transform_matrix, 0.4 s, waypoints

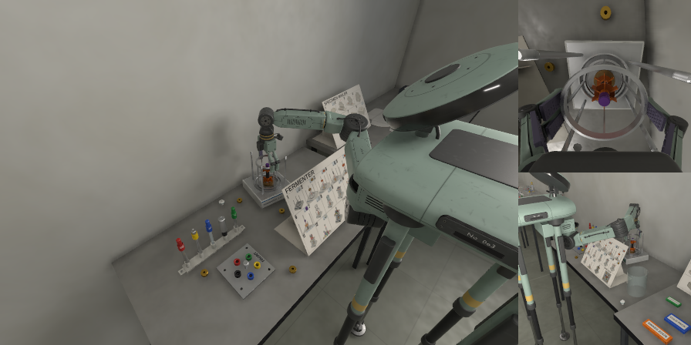R 735 -45 171, 0 0 -100, 98 -20 0, 113. Base. Camera 31 601 862, 61 -51 -61, -67 -74 -4
matrix: 0.196 0.981 0.001 0.735 0.981 -0.196 0.001 -0.045 0.001 0.001 -1.000 0.171; gripper: 0.113
base: 0.000 0.000 0.000

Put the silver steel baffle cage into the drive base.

gripper: 0.120
